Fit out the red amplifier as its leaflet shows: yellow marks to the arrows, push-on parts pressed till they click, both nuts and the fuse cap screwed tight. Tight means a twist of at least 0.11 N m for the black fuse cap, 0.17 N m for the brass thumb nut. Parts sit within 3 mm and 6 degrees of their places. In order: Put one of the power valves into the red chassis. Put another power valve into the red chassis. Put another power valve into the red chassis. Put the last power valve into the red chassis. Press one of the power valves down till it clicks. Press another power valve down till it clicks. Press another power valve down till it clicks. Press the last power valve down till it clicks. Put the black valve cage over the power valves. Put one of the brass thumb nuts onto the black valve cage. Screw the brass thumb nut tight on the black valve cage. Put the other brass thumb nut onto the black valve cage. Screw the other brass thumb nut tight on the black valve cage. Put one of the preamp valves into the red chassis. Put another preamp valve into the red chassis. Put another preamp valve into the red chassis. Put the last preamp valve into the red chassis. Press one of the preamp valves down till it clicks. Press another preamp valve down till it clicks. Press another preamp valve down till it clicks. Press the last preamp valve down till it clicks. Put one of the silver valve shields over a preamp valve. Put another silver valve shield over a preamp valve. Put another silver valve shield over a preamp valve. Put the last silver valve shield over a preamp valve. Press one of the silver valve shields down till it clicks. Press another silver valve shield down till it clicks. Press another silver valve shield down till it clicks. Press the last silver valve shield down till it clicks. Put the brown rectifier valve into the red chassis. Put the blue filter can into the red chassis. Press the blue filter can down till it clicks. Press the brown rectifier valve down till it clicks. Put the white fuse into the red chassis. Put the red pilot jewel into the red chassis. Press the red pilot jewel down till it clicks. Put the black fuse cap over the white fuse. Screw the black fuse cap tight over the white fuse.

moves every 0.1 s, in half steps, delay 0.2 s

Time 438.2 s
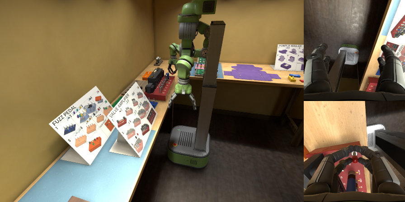C531 R547651650500600500590500456000t519492646i518505646m482516646r482487646e619595625 L537627450500600500402500518126t518574647i518426647m482426647r482574647e552587522

R499514503
R501516502
R501516502
R501514502
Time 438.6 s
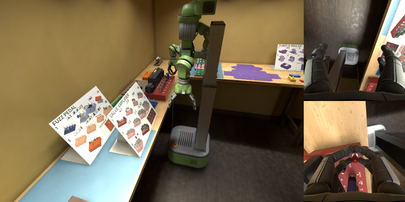C531 R547653650500600500589500455000t519492646i518505646m482516646r482487646e619597626 L537627450500600500402500518126t518574647i518426647m482426647r482574647e552587522

R501510502
R501504502
hold
hold
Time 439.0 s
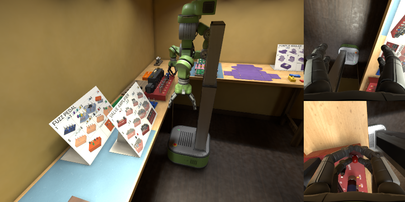C531 R547656650500600500589500455000t519492646i518506646m482517646r482487646e619598625 L537627450500600500402500518126t518574647i518426647m482426647r482574647e552587522

hold
Rt500500499i500499499m500496499r500504499
Rt500494500i500506500m500500499r500499500
Rt500488500i500514500m500503500r500494500
Rt500488501i500515501m500504500r500493500
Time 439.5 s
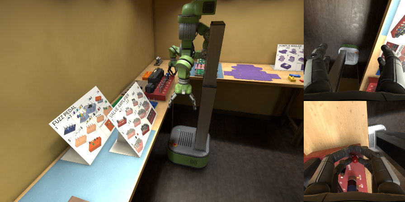C531 R547656651500600500589500455000t519492646i518506646m482516646r482487646e619598625 L537627450500600500402500518126t518574647i518426647m482426647r482574647e552587522

Rm500504501r500493500
Rr500496500
Ri500502500m500501500
hold
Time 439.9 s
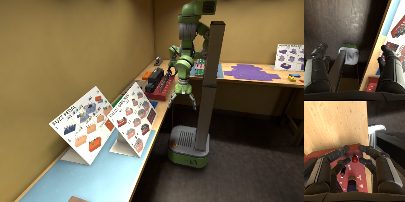C531 R547656651500600500589500455023t519480647i518519647m482520646r482480647e619598625 L537627450500600500402500518126t518574647i518426647m482426647r482574647e552587522

hold
R500482500
R500464500
R498472501
R499490503
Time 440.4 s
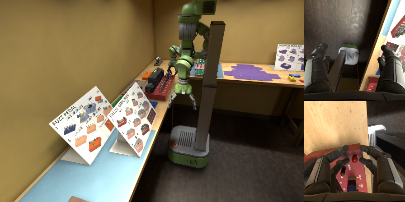C531 R547655650500600501589500455026t519479647i518521647m482521647r482479647e619598625 L537627450500600500402500518126t518574647i518426647m482426647r482574647e552587522

hold
hold
Rt500503500i500497500m500497500r500503500
Rt500506500i500495500m500495500r500505500
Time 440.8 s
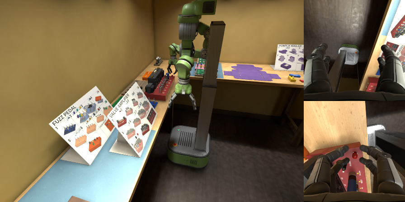C531 R547651651500600501589500455026t519479647i518521647m482521647r482479647e619597626 L537627450500600500402500518126t518574647i518426647m482426647r482574647e552587522

Ri500495500
Rt500506500i500495500m500495500r500505500
Rt500506500i500495500m500495500r500505500
Rt500505500i500495500m500495500r500505500
Rt500506500i500495500m500495500r500505500
